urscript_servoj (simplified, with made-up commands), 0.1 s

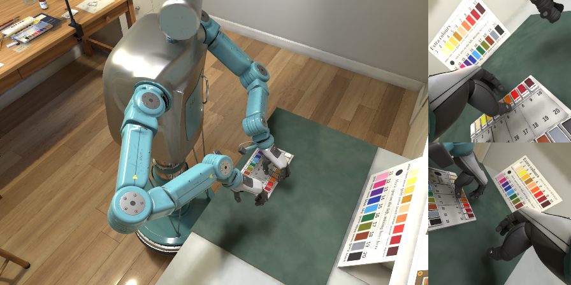R joints 68 79 -83 139 38 -58 60, 400 -267 121, 0 0 -100, 97 23 0, 44, tips 15 17 124, 21 76 125, 4 76 126. L joints 61 1 -81 90 19 -83 68, 464 -98 58, 0 0 -100, -96 27 0, 34, tips 15 -21 125, 21 -71 126, 4 -70 126. Torso joints 295. Base. Camera 446 -887 1102, -17 64 -75, 96 27 1
right: servoj([1.1902, 1.3748, -1.4418, 2.4174, 0.6625, -1.0073, 1.0416])
right: rq_move(139)
right: set_thumb([0.015, 0.017, 0.124])
right: set_index([0.021, 0.076, 0.125])
right: set_middle([0.004, 0.076, 0.126])
left: servoj([1.0655, 0.0224, -1.4070, 1.5758, 0.3324, -1.4411, 1.1829])
left: rq_move(165)
left: set_thumb([0.015, -0.021, 0.125])
left: set_index([0.021, -0.071, 0.126])
left: set_middle([0.004, -0.070, 0.126])
set_torso([0.295])
set_base([0.000, 0.000, 0.0000])

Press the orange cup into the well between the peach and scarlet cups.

right: servoj([1.1908, 1.3746, -1.4415, 2.4168, 0.6638, -1.0073, 1.0407])
right: rq_move(138)
right: set_thumb([0.016, 0.017, 0.124])
left: servoj([1.0754, 0.0235, -1.3990, 1.5875, 0.3439, -1.4571, 1.1785])
left: rq_move(174)
left: set_thumb([0.015, -0.025, 0.125])
left: set_index([0.021, -0.068, 0.126])
left: set_middle([0.004, -0.068, 0.126])
